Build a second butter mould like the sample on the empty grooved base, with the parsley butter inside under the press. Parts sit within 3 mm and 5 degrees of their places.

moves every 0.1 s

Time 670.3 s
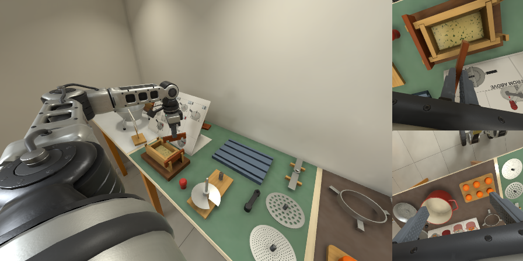C534 R600520209500600500434500575110e574484145 L474592378501600501461500592009e421534331 E548534

L446501509499473501500
L449502508500475500500
L453502507500477500500
Re500500500 L462503506500481500500e488504487
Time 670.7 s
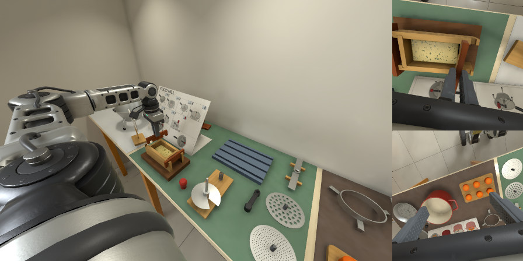C534 R600520209500600500434500575110e574485145 L453593381500600500431500572009e412534323 E548534

L473505505500486500500
L485505503500492501500
hold
L499500500
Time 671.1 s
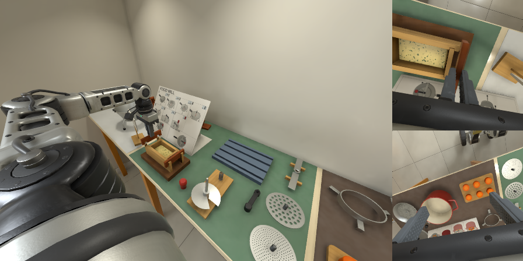C534 R600520209500600500434500575110e574484145 L447595382500600500424500565009e410535321 E548534

hold
hold
L500504500
L500508501
L500510501
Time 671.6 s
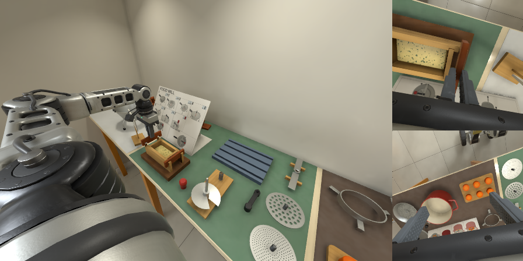C534 R600520209500600500434500575110e574484145 L447597383500600500424500565009e410535321 E548534

L500509500
L500508500
L501508500
L500509500
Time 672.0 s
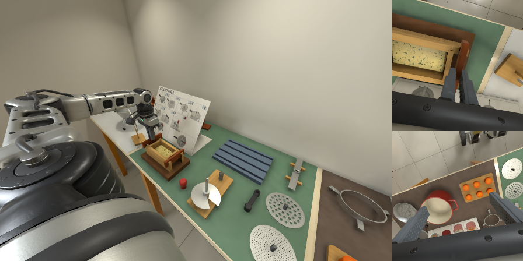C534 R600520209500600500434500575110e574484145 L447601383500600500424500565009e410535321 E548534

L500509500
L500508500
L500507500
hold
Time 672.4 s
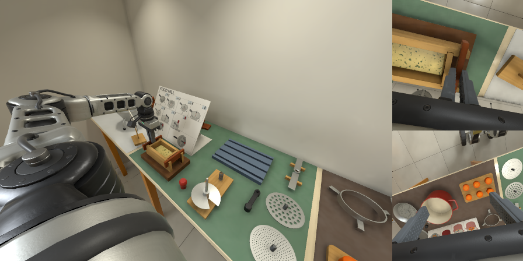C534 R600520209500600500434500575110e574484145 L447604383500600500424500565009e411535322 E548534

L500501500
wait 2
E493500
E474500
E446500
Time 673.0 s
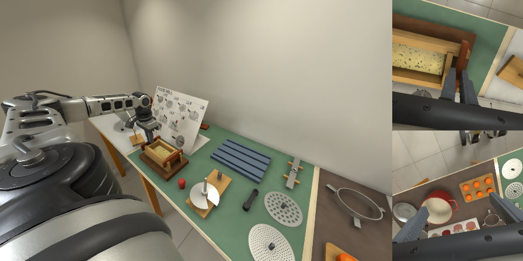C534 R601520212500600500431500573110e577484147 L442604381500600500422500563009e408535319 E546534

E413500
E384500
E360500
E346500
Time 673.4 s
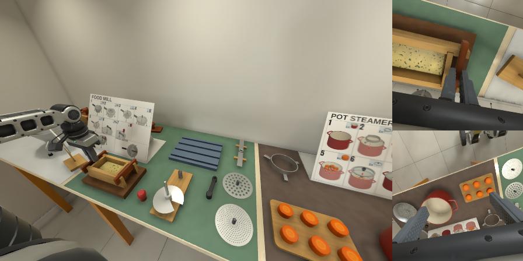C534 R599520256500600500407500537110e604484186 L384604342500600500403500524009e379535271 E521534

E342500
E347500
E363500
E387500
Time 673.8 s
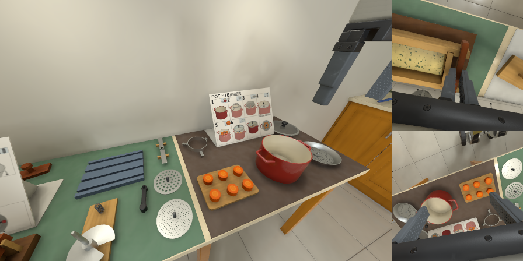C534 R562520309500600500404500472110e609484258 L339604246500600500408500460009e379535187 E484534

E418500
hold
hold
hold
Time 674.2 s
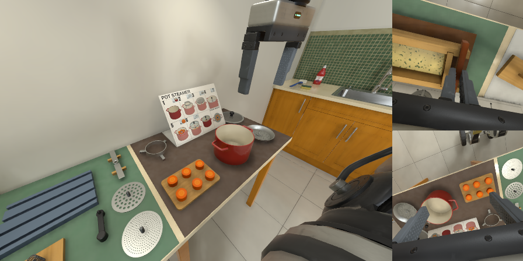C534 R537520323500600500415500447110e597484287 L341604201500600500423500436009e395535155 E468534

hold
hold
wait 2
L500501500500500500521
hold
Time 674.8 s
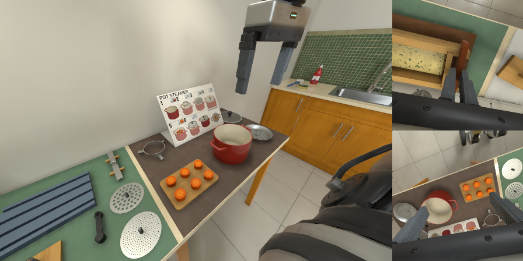C534 R537520323500600500416500446110e596484287 L341604200500600500424500435014e395535154 E467534

hold
hold
L500498500
L500491501
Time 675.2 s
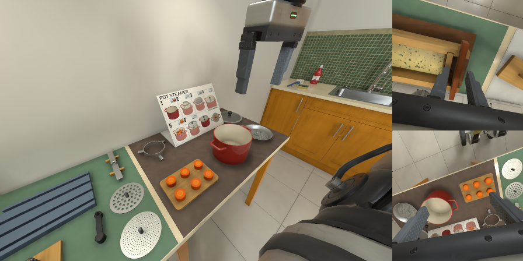C534 R537520323500600500416500446110e596484287 L341603200500600500424500435030e396535154 E467534

L501483503
L505475510
L510470519
L515467528
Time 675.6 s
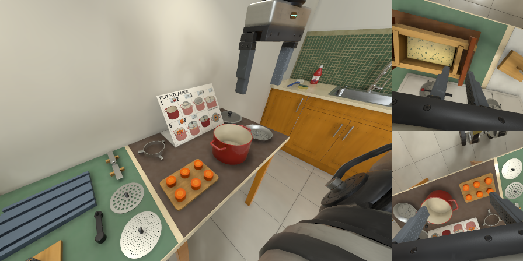C534 R537520323500600500416500446110e596484287 L344592205500600500424500435030e396534154 E467534

L518467533
L518467536
L518467536
L519467536
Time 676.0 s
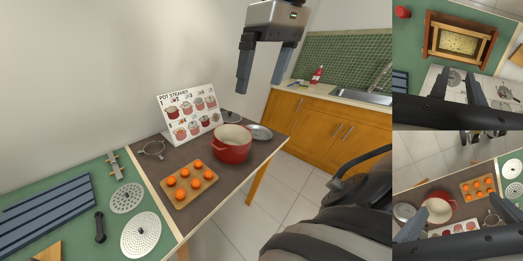C534 R537520323500600500416500446110e596484287 L352578220499600500424499435030e392534159 E467534

L519467536
L519467536
L519467536
L519467536
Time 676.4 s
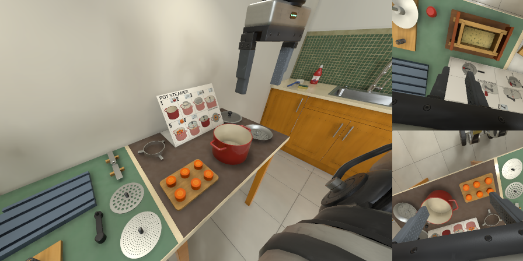C534 R537520323500600500416500446110e596484287 L361563236500600500424499435030e386532170 E467534

L518468535e489486531
L517471532e491484529
L515474528e493487527
L511481521e495492522
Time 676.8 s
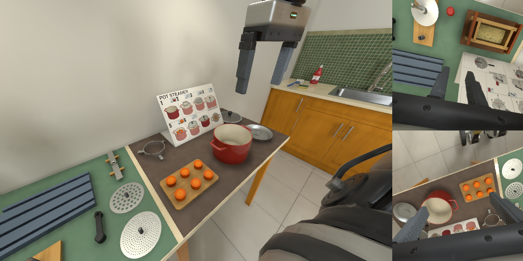C534 R537520323500600500416500446110e596484287 L368551249500600500424500435030e381526183 E467534

L507487514
L503494507
hold
L500500500
hold
B499500501
